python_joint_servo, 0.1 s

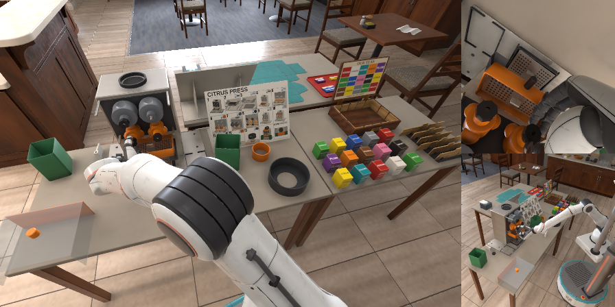R joints -75 43 84 109 -33 117, 441 744 229, 82 57 0, -5 8 -100, 24, tips 22 43 176, 34 91 178, 9 85 178, -15 61 79, -31 59 72. Torso joints 501. Base. Camera 15 187 826, 63 23 -74, 34 -94 0
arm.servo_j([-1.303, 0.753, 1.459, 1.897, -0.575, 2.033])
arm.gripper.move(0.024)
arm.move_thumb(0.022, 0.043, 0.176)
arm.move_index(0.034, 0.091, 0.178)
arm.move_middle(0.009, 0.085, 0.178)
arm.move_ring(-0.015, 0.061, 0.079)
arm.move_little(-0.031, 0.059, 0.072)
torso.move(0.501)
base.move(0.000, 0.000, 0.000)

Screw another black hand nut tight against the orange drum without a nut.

arm.servo_j([-1.307, 0.758, 1.452, 1.917, -0.598, 2.006])
arm.gripper.move(0.025)
arm.move_thumb(0.022, 0.042, 0.176)
arm.move_index(0.034, 0.092, 0.178)
arm.move_middle(0.009, 0.086, 0.177)
arm.move_ring(-0.014, 0.061, 0.079)
arm.move_little(-0.031, 0.059, 0.073)
